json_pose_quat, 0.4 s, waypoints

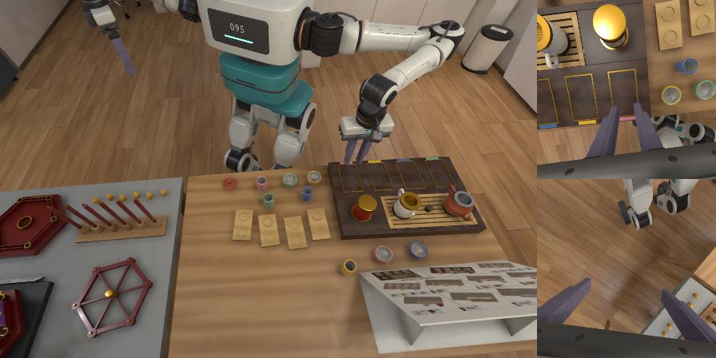R 325 -326 301, 0 0 -100, 51 86 0, 128. L 232 441 122, 0 1 -100, 54 -84 0, 28. Base. Camera 793 468 783, -47 -29 -83, -48 88 -3
{"right": {"position": [0.325, -0.326, 0.301], "rotation": [0.001, 0.263, 0.965, 0.001], "gripper": 0.128}, "left": {"position": [0.232, 0.441, 0.122], "rotation": [0.003, -0.959, -0.283, -0.001], "gripper": 0.028}, "base": [0.000, 0.000, 0.000]}

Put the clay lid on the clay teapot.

{"left": {"position": [0.326, 0.329, 0.107], "rotation": [0.003, -0.962, -0.275, -0.003]}}
